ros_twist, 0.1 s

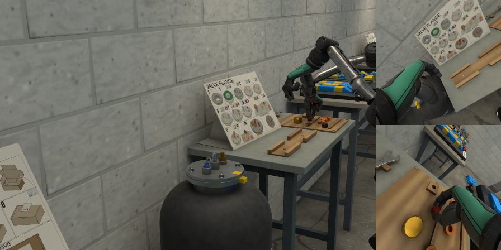R 589 -101 22, 0 0 -100, 23 -97 0, 17, tips 15 30 124, 24 62 125, 6 63 125, -10 40 63, -21 39 57. L 339 399 231, 0 -1 -100, -99 -17 1, 44, tips 15 -17 125, 24 -76 125, 6 -77 125, -10 -40 66, -22 -39 60. Base. Camera -554 1810 567, 70 -66 -26, -69 -72 -3

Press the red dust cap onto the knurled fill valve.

right_twist: {linear: {x: 0.000, y: 0.000, z: 0.041}, angular: {x: 0.00, y: 0.00, z: 0.00}}
right_gripper: {position: 0.002}
right_thumb: {thumb_x: -0.005, thumb_y: 0.014, thumb_z: -0.010}
right_index: {index_x: 0.000, index_y: 0.000, index_z: 0.000}
right_middle: {middle_x: 0.000, middle_y: -0.001, middle_z: -0.010}
right_ring: {ring_x: 0.000, ring_y: -0.001, ring_z: -0.013}
right_little: {little_x: -0.002, little_y: 0.001, little_z: -0.014}
left_twist: {linear: {x: 0.000, y: 0.000, z: 0.000}, angular: {x: 0.00, y: 0.00, z: 0.00}}
left_gripper: {position: 0.044}
left_thumb: {thumb_x: 0.000, thumb_y: 0.000, thumb_z: 0.000}
left_index: {index_x: 0.000, index_y: 0.000, index_z: 0.000}
left_middle: {middle_x: 0.000, middle_y: 0.000, middle_z: 0.000}
left_ring: {ring_x: 0.000, ring_y: 0.000, ring_z: 0.000}
left_little: {little_x: 0.000, little_y: 0.000, little_z: 0.000}
cmd_vel: {linear: {x: 0.000, y: 0.000}, angular: {z: 0.00}}
